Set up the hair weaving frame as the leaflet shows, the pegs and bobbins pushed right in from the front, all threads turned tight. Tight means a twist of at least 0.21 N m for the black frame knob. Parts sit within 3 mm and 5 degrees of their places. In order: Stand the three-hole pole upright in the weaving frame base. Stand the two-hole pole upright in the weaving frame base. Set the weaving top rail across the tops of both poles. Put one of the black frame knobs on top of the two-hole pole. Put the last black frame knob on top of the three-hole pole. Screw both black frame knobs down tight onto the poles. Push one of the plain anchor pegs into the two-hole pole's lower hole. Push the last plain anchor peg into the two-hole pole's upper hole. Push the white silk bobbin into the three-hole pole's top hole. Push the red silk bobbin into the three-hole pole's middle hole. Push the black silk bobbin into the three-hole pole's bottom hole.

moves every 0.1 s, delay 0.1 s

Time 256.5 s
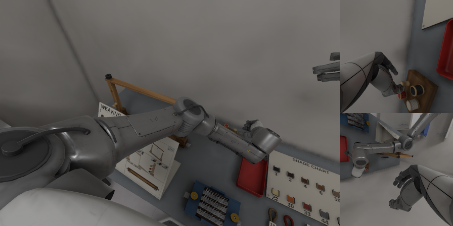C547 R604549337531557576406533513045t514520634i525581636m507582635r489544571e643509219 L596662372464576553418500443019t515474634i516424635m507453580r489457572e510590335 E527548

L491515510
L492512508500500500500
L494508505
hold
L498500500
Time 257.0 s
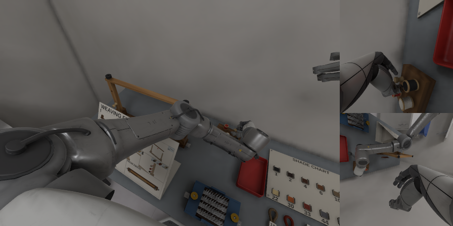C547 R604549337531557576406533513045t514520634i525581636m507582635r489544571e643509219 L593669376464577553417500444019t515474634i516424635m507453580r489457572e508594335 E527548

L498499500
hold
Lt500499500i500501500
Lt501495500i500505500
L498500499t501492500i500508500
Lt502490500i501510500
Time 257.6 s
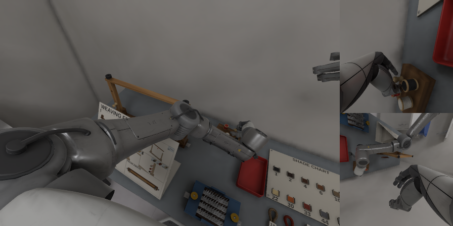C547 R604549337531557576406533513045t514520634i525581636m507582635r489544571e643509219 L592670377464577553417500444017t515472634i516426635m507453580r489457572e508594335 E527548

L499499499t500498500i500504500
Lt501496499i501505499m500500499r500500498
Lt500501500i500501500m500500501r500499500
L498498500t500498501i500504501
Lt500498501m500500501r500500501
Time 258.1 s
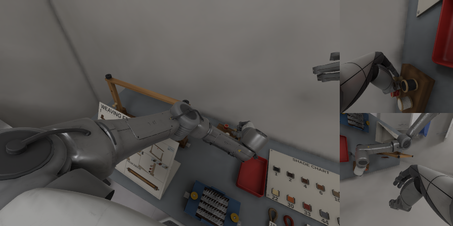C547 R604549337531557576406533513045t514520634i525581636m507582635r489544571e643509219 L592671377464577553417500444004t516464634i517435635m507453580r489457571e508595335 E527548

Lt500496501i500503500
Lt500497499i501505498m500500499
Lt501493498i502509497m500500497r500500497
Lt500495498i501507498m500500496
L499498499t501494498i501507498r500500497
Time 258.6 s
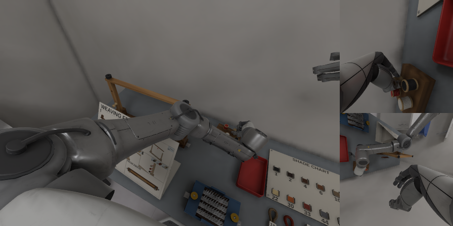C547 R604549337531557576406533513045t514520634i525581636m507582635r489544571e643509219 L592670377464577553417500444002t516463635i517438636m507453579r489456571e508594335 E527548

Lt501492497i501508497m500500497r500500497
Lt500492497m500500497r500500497
Lt500492497i501508497m500500497r500500497
L498498499t500492498m500500497r500500497
L498490499t500492498m500500497r500499497
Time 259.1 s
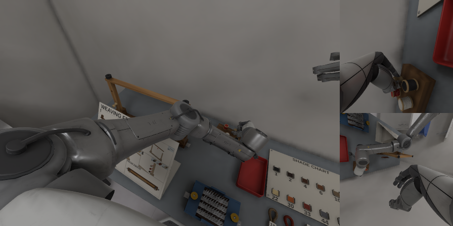C547 R604549337531557576406533513045t514520634i525581636m507582635r489544571e643509219 L592670377464577553417500444001t516463634i517439635m507453574r490456566e508594335 E527548

L498482499
L498476500t500492498m500500497r500499498e499485511
L497471500499499499500
L493463501496496498500m500499497r500499498
L486456502493493496500
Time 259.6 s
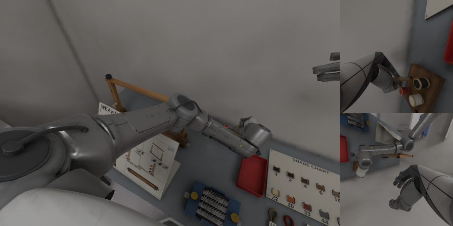C547 R604549337531557576406533513045t514520634i525581636m507582635r489544571e643509219 L592661377464577553418500443001t516463634i517439635m507453570r489455562e506589341 E527548

L479449504490489493500e477476527
L473444506487485491500e472475528
L470442506485483490500e470478525
L467444506483482489500e466482522
L462446507483482488500e460484521
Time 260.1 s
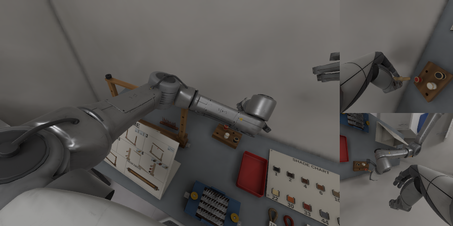C547 R604549337531557576406533513045t514520634i525581636m507582635r489544571e643509219 L583637378467589532429499430002t516463634i517439635m507452568r489454560e491577355 E527548

L457450508483482488500
L452455508482481487500
L448459509482481486500
L444465509483481485500
L441470509483481485500e438503502
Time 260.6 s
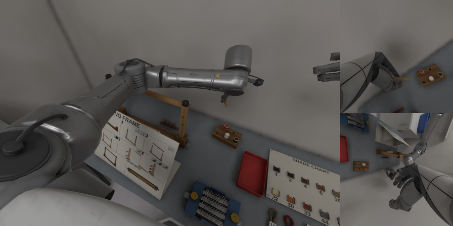C547 R604549337531557576406533513045t514520634i525581636m507582635r489544571e644509218 L562611381486599493454487412002t516463634i517439635m507452568r489454560e465572365 E527548

L438475509483481486500e436501498
L436479509484481486500
L435484508485480487500
L435487507486480488500
L435491506487481489500
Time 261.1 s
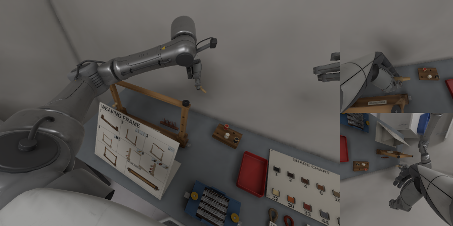C547 R604549336531557576406533513045t514520634i525581636m507582635r489544571e644510218 L531596385521591465480469407002t516463634i517439635m507452568r489454560e429574363 E527548

L434494505488481490500
L434497505489481491500t501491497r499499500
L434499504490481491500
L434502503491481492500
L435503502491481492500
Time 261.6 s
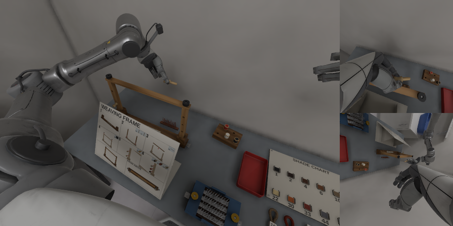C547 R605549337531557576406533513045t514520634i525581636m507582635r489544571e644510218 L495592389554574461507449414002t516463634i517439635m507452568r489454560e394573346 E527548

L437505501492481493500
L439507500494481494500e464498455
L439509499495481494500e470504455
L439511499495481494500e475510455
L440514499495481495500e481516457
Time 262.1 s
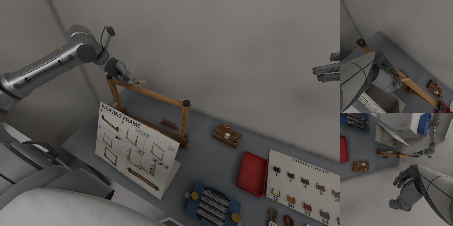C547 R605549337531557576406533513045t514520634i525581636m507582635r489544571e645510219 L461595391576561476528436428001t516463634i517439635m507452568r488453560e370570321 E527548

L440517500496480495500e486520458
L444522501497478495500e491523461
L449527503498477495500
L457535506499476495500
L466541509500475495500
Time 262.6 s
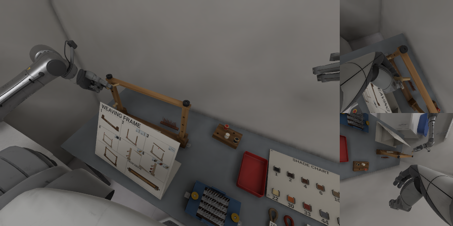C547 R605549337531557576406533513045t514520634i525581636m507582635r489544571e645510219 L433604393586552501544428446001t516463634i517439635m507452568r488453560e362581298 E527548

L476542512501476495500
L484541512502479496500
L491532511501484497500
L497521509501489498500
L500511506501493499500
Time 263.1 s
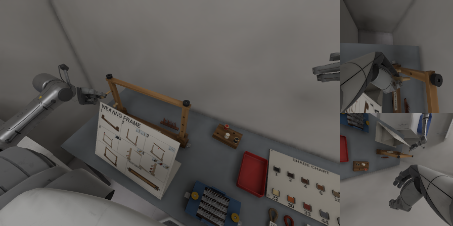C547 R605550337531557576406533513045t514520634i525581636m507582635r489544571e645510219 L417624401583544536555424466001t516463634i517439635m507452568r488453560e367598288 E527548

L501505502t501493498i501506498
L500501499500499500500t501496499i501504499m500500501r500501501
Lm500501503r501501503
hold
Li500504499m500500503r500501503
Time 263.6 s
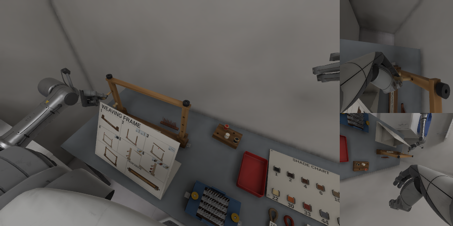C547 R605550337531557576406533513045t514520634i525581636m507582635r489544571e645510219 L417629404580542543557423470002t516463634i518438636m507452570r489454562e369601288 E527548

hold
L501499499
R500499498
hold
L501499499
L502499499
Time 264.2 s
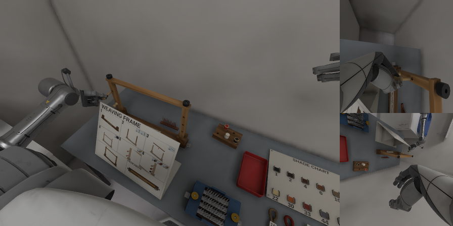C547 R605549337531557576406533513045t514520634i525581636m507582635r489544571e645510219 L417629404580542543557423470002t516463634i517437636m507452572r489455565e369601288 E527548

hold
hold
hold
L501498499498499501500
L502497500497498502500
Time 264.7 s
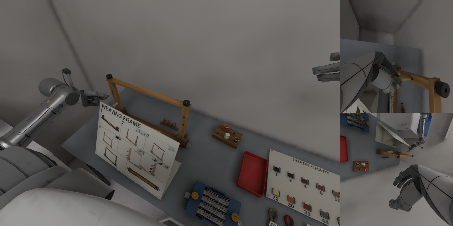C547 R605549337531557576406533513045t514520634i525581636m507582635r489544571e645510219 L417629404580542543557423471002t516463634i517437636m507452572r489455565e370601288 E527548

L503496501496498502500
L503496501496498502500
L502497501
L503498502499500501500
L502499502
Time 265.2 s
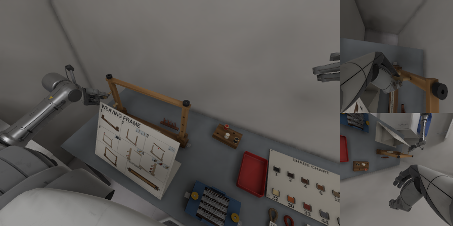C547 R605549337531557576406533513045t514520634i525581636m507582635r489544571e645510219 L418628405577547543560423477002t516463634i517437636m507452572r489455565e369599292 E527548

L502499502
L502499502
hold
L500499500
hold
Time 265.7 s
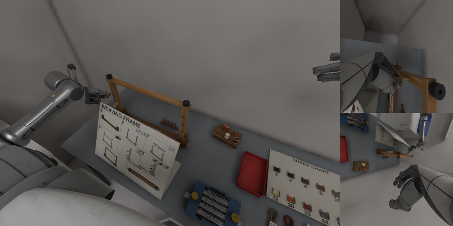C547 R605549337531557576406533513045t514520634i525581636m507582635r489544571e645510219 L419628406577548542560424477002t516463634i517437636m507452572r489455565e370599294 E527548

hold
L504498505
L507498510
L507499511
L506499509
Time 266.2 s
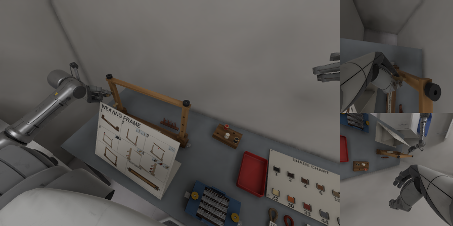C547 R605549337531557576406533513045t514520634i525581636m507582635r489544571e645510219 L421628410577548542560424477002t516463634i517437636m507452572r489455565e371599297 E527548

L503498506
L502498502
hold
hold
hold
hold
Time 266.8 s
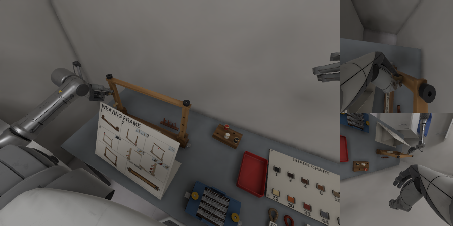C547 R605549337531557576406533513045t514520634i525581636m507582635r489544571e645510219 L422628412577548542560424477002t516462634i517437636m507452572r489455565e372600300 E527548

Rt499497501i499504501m500495498
Rt498488502i497515502m499479486
Rt496478501i494524500m499471468 Lt500497499i501506498m500501501r500500501
Rt496475498i494524497m500474453
Rt497482497i494515497m501487466
hold
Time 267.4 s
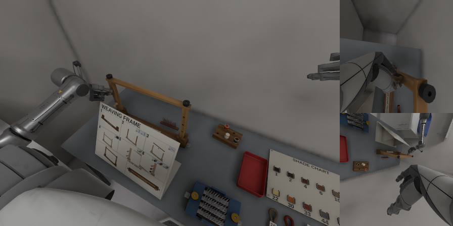C547 R605549337531557576406533513063t510499635i520606636m506550600r489544571e645510219 L422628412577548542560424477001t516462634i517437636m507453573r489455565e372600300 E527548

Rm500499494
Rm500500495
R500501499500500501500t501504501i500498501 Lt500498500i501504499
R497509500501499504500t501508501i500495501 Lt500499500i500501500
R493520503502498508500t502510501i500492501 Lt500501500i500499500
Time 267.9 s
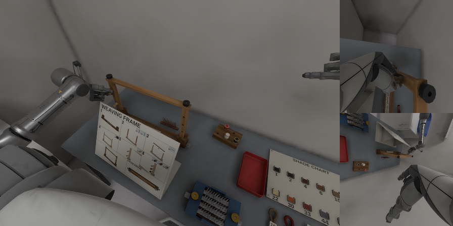C547 R605550337531557576406532513072t509491633i516612634m506547580r489544571e645510219 L422628412577548543560424477001t516463634i517437636m507453573r489455566e372600300 E527548

R489534505503498512500t502510500i500491500 L501499499
R486546508504499514500t502510500i500491500 Lt500501500
R484552509505502515500t502510500i500490500 Lt500501500i500499500
R483554510505505515500t502510500i500490500 Lt499503500i499497500
R482555510505507513500t502510500i500490500 Lt499507500i499491499m500500502r500501502
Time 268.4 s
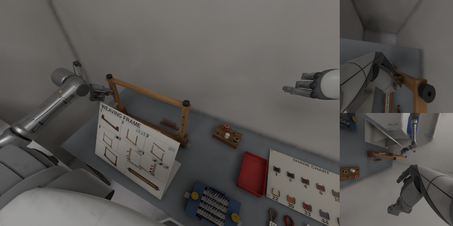C547 R597569341517558580401511514048t511507634i516597635m506547580r489544571e649524223 L422628412577548543560424477004t516464634i517436636m507453573r489455566e372600300 E527548

R480554510504509510500t502510500i500490500 Lt498509500i499490499m500501503r500501504
R479554510503510507500t502509500i500489500 Lm500500505r500501504
R477554510502511505500t501503500i500497500e490501548 L499499499t500503500i500497500m500500502r500500503
R478554509501513503500t500503499i501495499r500500499 L495496497m499500502
R480554508500514501500t500496500i500498500r500500501 L491493494m499500502r500500501
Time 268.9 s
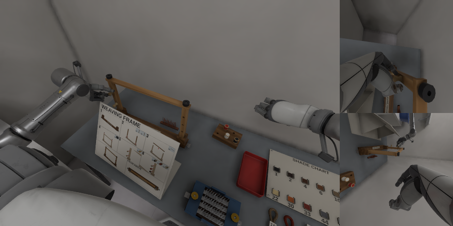C547 R587599348521556580405492530027t514521634i516582635m506546580r489544571e648535240 L422628412577548543560424477018t515473634i516425635m507453578r489456570e372600300 E527548

R482553507500513500500t500499500i500496500 L485489489
R483553507500513499500t500503500r500500501e478531550 L480486487500499500500
R482554507500513498500 L477487491501495503500
R481554508499513497500t500501500 L475490498502491506500
R481554509498512497500t500508499i500490498m500501499r500500498e468547538 L476496507503487509500
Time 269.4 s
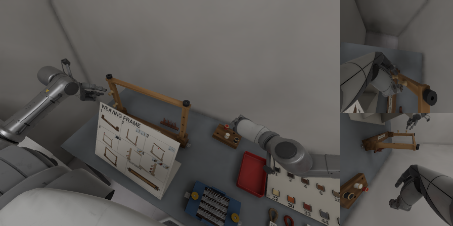C547 R578626353537557573414491550025t514522634i517578635m506546580r489543572e638548267 L415624408576548544561424478018t515473634i516425635m506454579r489456571e368596295 E527548

R482554509498512497500t500500501i500499500m500501500r500500499e465546534 L478500514504484511500
R485552511498511497500t500502500i500499500e465544528 L481502515505483512500
R489547512497510497500t500498500i500504501m500500501r500500501 L484502513504484511500
R497534512498506498500 L490500509503489507500
R504521511499503499500t500499500 L494499504502493504500
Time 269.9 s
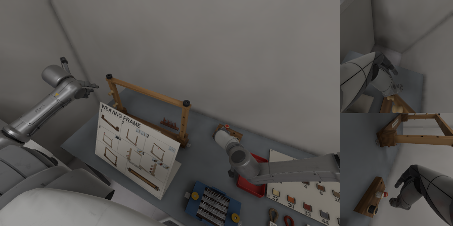C547 R570657359556557560428499569020t514525634i517576635m506547580r489543571e622572282 L401624416549557566579439494018t515473634i516425635m506454579r489456571e371598297 E527548

R506510507 L498499501
R503504502i499500500 L500499499501499501500
hold
hold
hold
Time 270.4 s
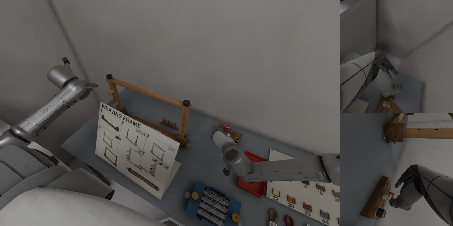C547 R572664362559557557430500571022t514524634i516577635m507547580r489544572e619577283 L399624417542557570582443497018t515473634i516425635m506454579r489456571e372600299 E527548

hold
R501499499
R503499499
R503499499
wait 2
R506505502
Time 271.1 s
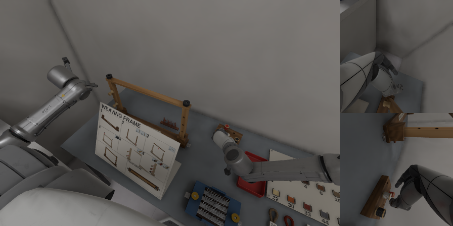C547 R572664363558557557430500571022t514524634i516577635m507547580r489544572e619577283 L399624417542557570582443497018t515473634i516425635m506454579r489456571e372600299 E527548

R511510506e498504500 L500498499
R513511509e497505501
R512510510e497506500 Le499497502
R509508508e497506500
R507505505e498503500
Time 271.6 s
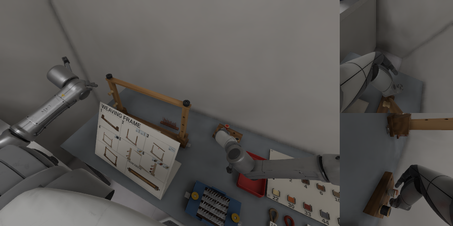C547 R577668367559557557430500571022t514524634i516577635m507547580r489544572e619579282 L399624418542557570582443497018t515473634i516425635m506454579r489456571e372599299 E527548

R504503501
hold
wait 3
R500499499t500501500i500498500
R500500499t501504500i500495500
Rt501508500i500492500
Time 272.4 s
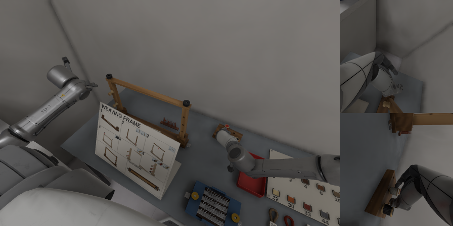C547 R579670368559557557430500571021t514525634i516576635m507547580r489544572e618580282 L399624418542557570582443497018t515473634i516425635m506454579r489456571e372599299 E527548

R500499499t502510500i501490500
Rt501508501i500495500
Rt500502501i500495500
Rt500500499i500496499
Rt500505497i501491497m500500498r500500498
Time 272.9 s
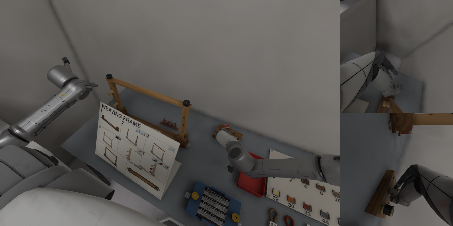C547 R579670368559557557430500571009t516533635i517568636m507547580r489544572e618580282 L399624418542557570582443497018t515473634i516425635m506454579r489456571e372599299 E527548

Rt501511496i502487496m500500496r500500497
R501498498t501512497i502488496r500500497
Rt500507498i501493498m500500497r500500497
Rt500503499i501496499m500500497r500500497
R500499499t500503499m500500497r500500497
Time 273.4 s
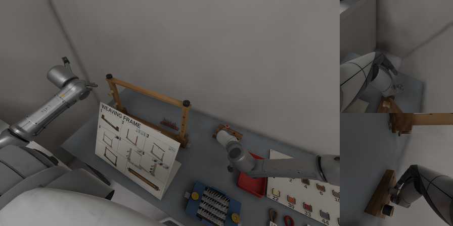C547 R579670368558557557430500571007t516533634i517566635m507547576r489544568e618580282 L399624418542557570582443497018t515473634i516425635m506454579r489456571e372599299 E527548

Rt500504499m500500497r500500497
Rt500505499i500496499m500500497r500501498
hold
R500495499
R500487499
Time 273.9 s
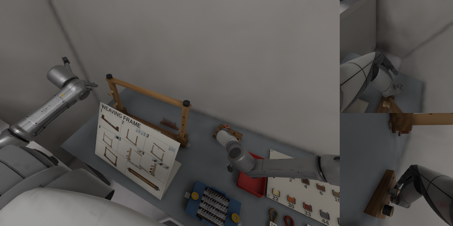C547 R579670368558557557430500571008t516532634i517566635m507547571r489544564e618580282 L399624418542557570582443497018t515473634i516425635m506454579r489456571e372599299 E527548

R501479499
R501475498e506481503
R500470495502496499500e510476500
R501465488504490497500e517475492
R502463481507484496500t500506499i501494499r500501499e524474483
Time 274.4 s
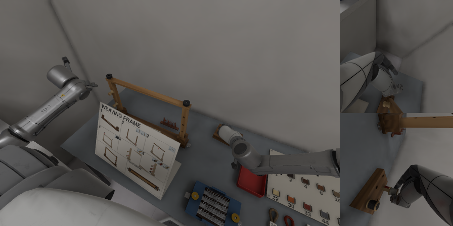C547 R579657367556555561427500568008t516532634i517566635m507547571r489545564e622572282 L399624418543557570582442497018t515473634i516425635m506454579r489456571e372599299 E527548

R503465475510478494500t500507498i501493498e527474477
R502468470512475493500t500508498i501492497m500501498r500501498
R499469467514476492500t500510498i501491497
R493472467517479491500t501511497i502490497m500501498r500501498e517490477
R485475469520482490500t501512497i502489497m500500498e509498486
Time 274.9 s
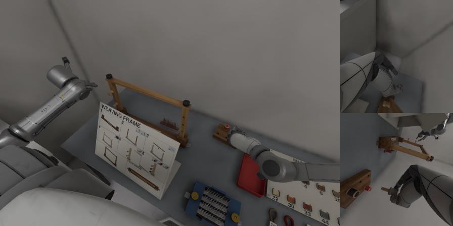C547 R577638354532533589406500534008t516533634i517566635m507548569r489546562e636559269 L398624418543557570582443497018t515473634i516425635m506454579r489456571e371599299 E527548

R479480475522486488500t501512497e501508496
R476487483523489486500t501512497e494516505
R471493489523491484500t501512497e488522512
R467496493522493482500t501511497e484524516
R461496495520494480500t500507498i500492498e481522519
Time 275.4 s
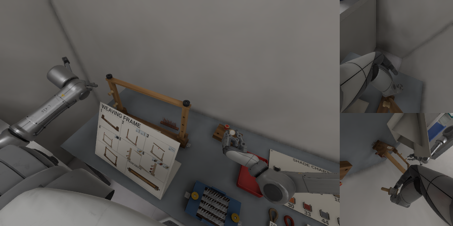C547 R563629345513489599402517515007t516534634i517566635m507548568r489547561e636564268 L398624418542557570582443497018t515473634i516425635m506454579r489456571e372599299 E527548

R454496496518495478500t500506498i500493498e478520522
R449496498516496476500t500507498i501492498e473519525
R446498501515497475500t501509497i502491497e470517527
R445500505514498475500t501511497i502489496e466517528
R446502508513499475500t501512497i502488496e462515528
